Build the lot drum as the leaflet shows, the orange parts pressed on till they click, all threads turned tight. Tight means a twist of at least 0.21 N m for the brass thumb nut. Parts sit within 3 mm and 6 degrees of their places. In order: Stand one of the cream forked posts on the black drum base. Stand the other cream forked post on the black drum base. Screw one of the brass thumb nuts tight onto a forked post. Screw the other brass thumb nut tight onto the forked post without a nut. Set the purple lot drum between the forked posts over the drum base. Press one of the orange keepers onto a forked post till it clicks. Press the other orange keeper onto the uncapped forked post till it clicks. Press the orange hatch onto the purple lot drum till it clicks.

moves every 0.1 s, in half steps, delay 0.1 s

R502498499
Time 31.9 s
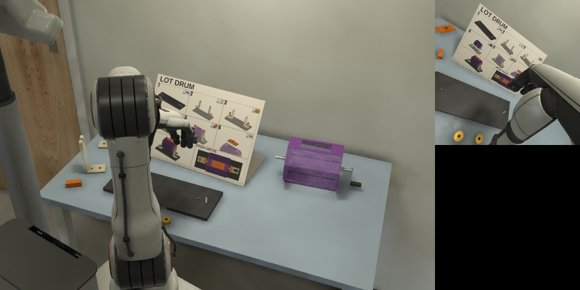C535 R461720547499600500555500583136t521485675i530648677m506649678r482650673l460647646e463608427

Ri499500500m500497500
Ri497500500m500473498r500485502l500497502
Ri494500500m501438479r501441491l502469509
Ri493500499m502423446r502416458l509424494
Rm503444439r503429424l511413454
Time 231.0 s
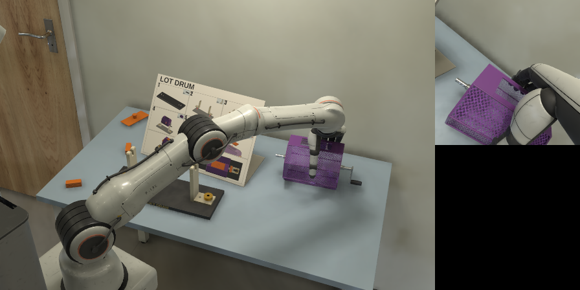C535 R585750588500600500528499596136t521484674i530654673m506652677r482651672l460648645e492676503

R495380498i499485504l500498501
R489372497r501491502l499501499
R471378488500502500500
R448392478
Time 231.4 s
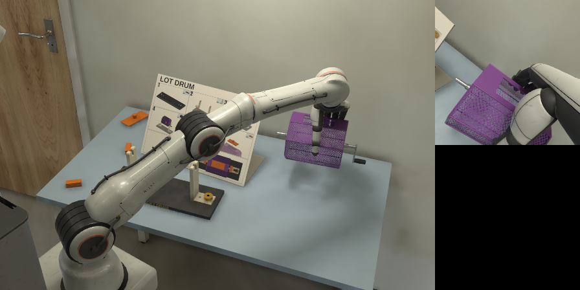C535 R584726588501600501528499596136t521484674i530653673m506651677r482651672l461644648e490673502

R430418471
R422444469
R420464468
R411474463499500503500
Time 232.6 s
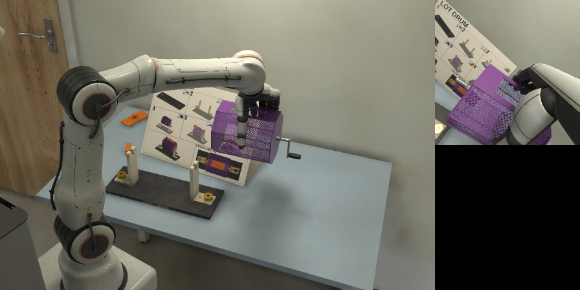C535 R522705561501600502531498595136t521483674i529653673m506651677r482651672l461643648e435628470

R377478468
R374476485496500502500
R375472503
R381472522499500503500
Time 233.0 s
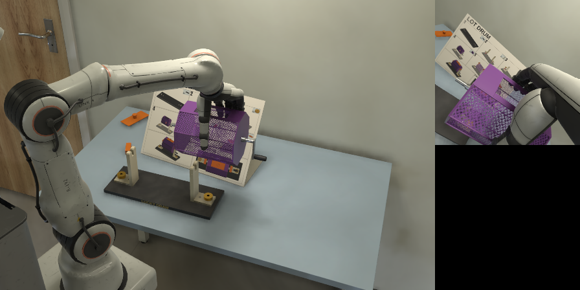C535 R496702555502600501532499595136t521483674i529653673m506651678r482651672l461643648e415628455

R381472540499502503500
R387486551t495526504i500486504r501491502l499504498
R389508556
R409546546
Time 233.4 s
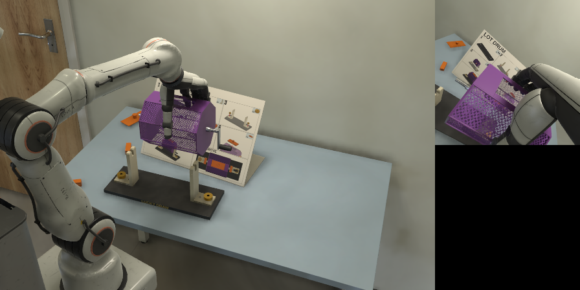C535 R470699563502600500533499594136t521483674i530653673m506651677r482651672l461645647e410630443

R440580532l500498501
R465598516502500504500l500499501
R488590507
R498568501
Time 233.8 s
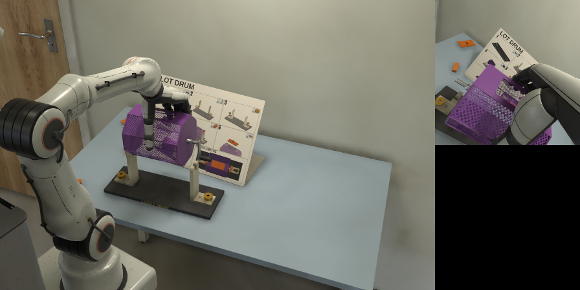C535 R458716569501600500533500594136t520483674i530653673m506651677r483651672l461646647e415630442

R502550499
R504538498
R504530498
R502520499
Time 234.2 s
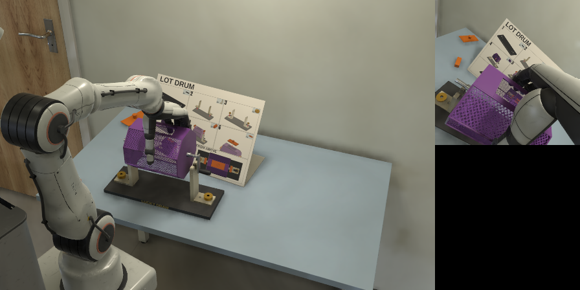C535 R458728569500600500533500594136t520483674i530653673m506651678r483651672l461645647e417629446

hold
hold
Rt498525504r500490503
hold
hold
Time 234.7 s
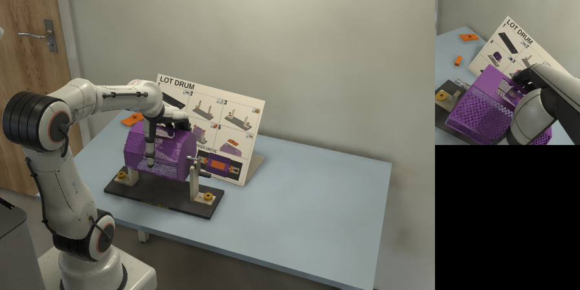C535 R458730569500600500533500594136t520483674i530653673m506651678r483651672l461645647e417628447

hold
R502498499
hold
hold
hold
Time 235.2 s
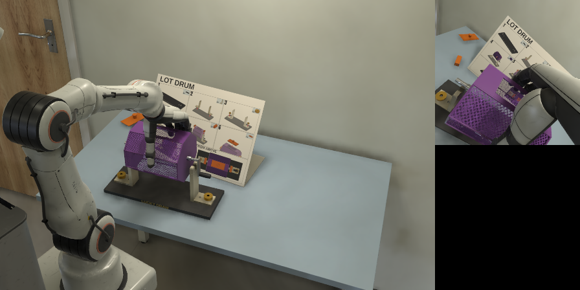C535 R458730569500600500533500594136t521483674i530653673m506651678r482651673l461644647e417628447

R501502497
R501506497
R501510497497500499500
R501508497
R499508498500498500500
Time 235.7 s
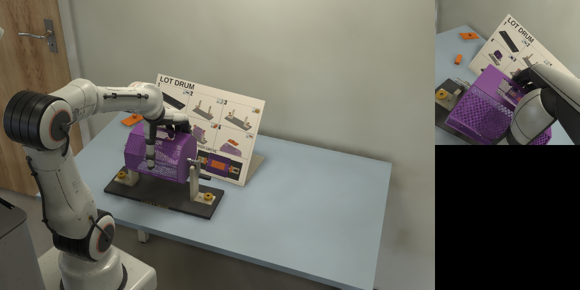C535 R459732569500600500533500594136t521483674i530653673m506651678r482651673l461644647e418628448

R497508499
R499510498
R499510498
R502508499
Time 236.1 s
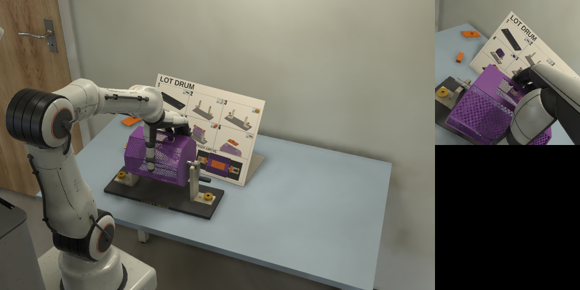C535 R458735569500600499532500595136t521483674i530653673m506651678r482651673l461644647e418628449

R504504498
R504500495
R503500496t497524504m500485502r501489502
R502502499
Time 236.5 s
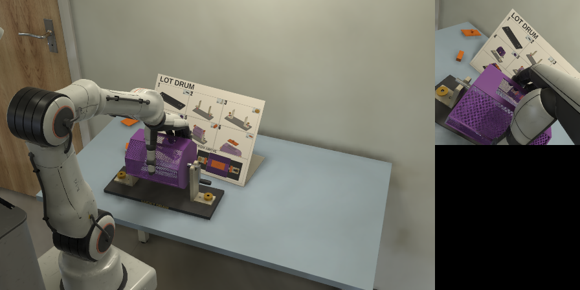C535 R459737569500600499532501595136t521483674i530653673m506651678r482651673l461644647e418628450

R502506499
R499508498
R497506499
R499502498
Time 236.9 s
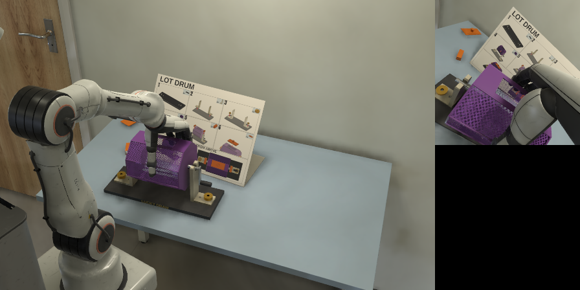C535 R459739569500600499532500595136t521483674i530653673m506651678r482650673l461644647e419628451

hold
hold
hold
R500498500t498512502i500493502m500493501r500495501l500501500
R500496500t501500500i500500501m500500501r500500501
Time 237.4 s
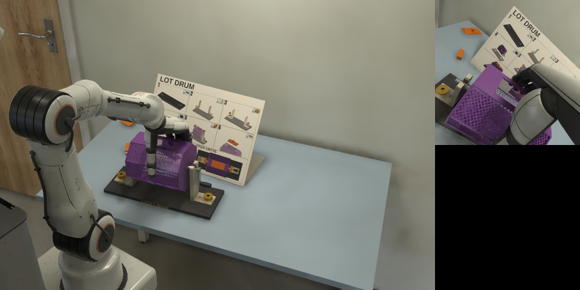C535 R459739569500600499532500595136t521483674i530653673m506651678r482650673l461644647e419628451

R501484497t500499500i500501500m500501500r500501500
R501472497t500498500i500500499m500501499r500501499l500501499
R501462497t499498500i500501498m500502498r500502498
R500456500t500498499i500503497m500503497r500503498
